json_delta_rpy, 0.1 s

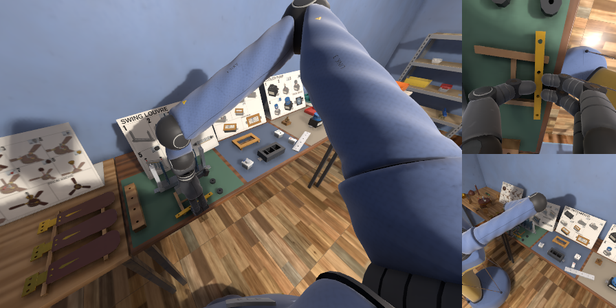R 501 46 13, -1 0 -100, -90 -44 1, 8, tips 0 -17 158, 15 13 159, -15 14 160. Base. Camera 138 -22 589, 73 -17 -66, -23 -97 0

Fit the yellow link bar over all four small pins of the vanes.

{"arm": {"grip": 0.03}}
